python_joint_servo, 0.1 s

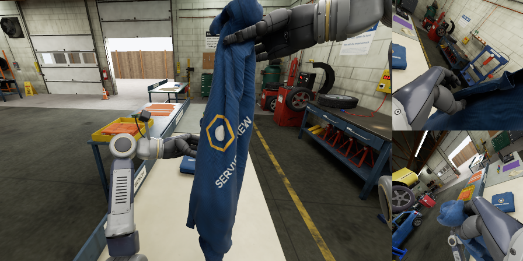R joints 22 107 -21 70 86 -82 80, 490 -18 771, -10 96 -25, 99 10 -1, 1, tips 15 36 124, 21 51 126, 2 52 126, -13 48 122, -28 88 110. L joints -3 57 12 82 63 -93 40, 557 14 485, -28 -94 -22, -96 28 0, 38, tips 15 -20 124, 21 -73 125, 4 -74 125, -12 -74 121, -28 -76 109. Torso joints 641. Base. Head 6 23. Camera 127 9 738, 92 9 -39, 10 -100 0
right.servo_j([0.379, 1.859, -0.364, 1.213, 1.507, -1.428, 1.393])
right.gripper.move(0.001)
right.move_thumb(0.015, 0.036, 0.124)
right.move_index(0.021, 0.051, 0.126)
right.move_middle(0.002, 0.052, 0.126)
right.move_ring(-0.013, 0.048, 0.122)
right.move_little(-0.028, 0.088, 0.110)
left.servo_j([-0.058, 1.002, 0.205, 1.431, 1.101, -1.620, 0.702])
left.gripper.move(0.038)
left.move_thumb(0.015, -0.020, 0.124)
left.move_index(0.021, -0.073, 0.125)
left.move_middle(0.004, -0.074, 0.125)
left.move_ring(-0.012, -0.074, 0.121)
left.move_little(-0.028, -0.076, 0.109)
torso.move(0.641)
base.move(0.000, 0.000, 0.000)
head.move(0.099, 0.400)

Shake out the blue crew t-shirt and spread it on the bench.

right.servo_j([0.379, 1.860, -0.363, 1.212, 1.508, -1.428, 1.393])
right.gripper.move(0.000)
right.move_thumb(0.020, 0.073, 0.105)
right.move_index(0.019, 0.029, 0.115)
right.move_middle(0.005, 0.041, 0.120)
right.move_ring(-0.012, 0.047, 0.121)
left.servo_j([-0.080, 0.994, 0.196, 1.438, 1.088, -1.597, 0.708])
left.move_middle(0.003, -0.074, 0.125)
left.move_little(-0.027, -0.076, 0.109)
